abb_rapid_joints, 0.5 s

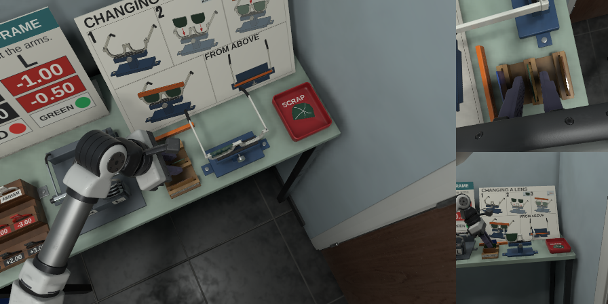R joints -49 80 72 97 82 87 36, 777 -70 45, 5 -45 -89, -99 -12 0, 24. Torso joints 568. Camera 505 -102 880, 30 -10 -95, -31 -95 1
MoveAbsJ [-49.3,79.7,72.4,97.2,82.2,86.9,36.3], vmax, fine, tool0;
g_MoveTo 23.7;
Set_torso [568.1];

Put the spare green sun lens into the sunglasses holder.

MoveAbsJ [-49.3,79.7,72.5,97.2,82.3,86.8,36.3], vmax, fine, tool0;
g_MoveTo 2.4;
